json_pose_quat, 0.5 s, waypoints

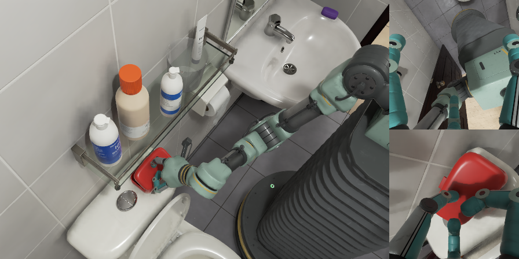R 390 -557 883, 0 -73 -69, 0 69 -73, 9, tips 0 0 146, 16 9 109, -17 10 108. L 307 87 1505, 0 0 -100, 0 -100 0, 142, tips 0 82 147, 71 -41 147, -71 -41 147. Camera 726 -290 1955, -42 -20 -88, -59 80 10
{"right": {"position": [0.390, -0.557, 0.883], "rotation": [0.002, 0.001, 0.919, -0.395], "gripper": 0.009, "thumb": [0.000, 0.000, 0.146], "index": [0.016, 0.009, 0.109], "middle": [-0.017, 0.010, 0.108]}, "left": {"position": [0.307, 0.087, 1.505], "rotation": [0.000, -1.000, 0.000, 0.001], "gripper": 0.142, "thumb": [0.000, 0.082, 0.147], "index": [0.071, -0.041, 0.147], "middle": [-0.071, -0.041, 0.147]}}

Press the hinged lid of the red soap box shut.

{"right": {"position": [0.390, -0.588, 0.852], "rotation": [0.004, 0.000, 0.928, -0.373], "gripper": 0.010, "thumb": [0.000, 0.000, 0.147], "middle": [-0.017, 0.010, 0.109]}}
